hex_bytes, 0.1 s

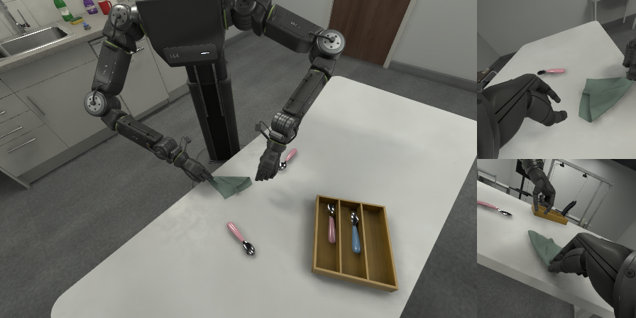R -178 693 503, 48 88 1, 62 -33 -72, 0, tips 12 34 106, 14 45 106, 5 38 53, -8 36 47, -18 35 42. L 9 636 459, -31 95 10, 28 -1 96, 10, tips 13 -24 104, 13 -55 106, 5 -36 63, -8 -33 55, -18 -33 50. Camera 714, -7 76 64, 100 10 0

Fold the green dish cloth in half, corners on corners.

8037F9808800800800FFF800800800800800800800800800800800800800800800800800800800800800E23800800800800800800800800800800800800800800800
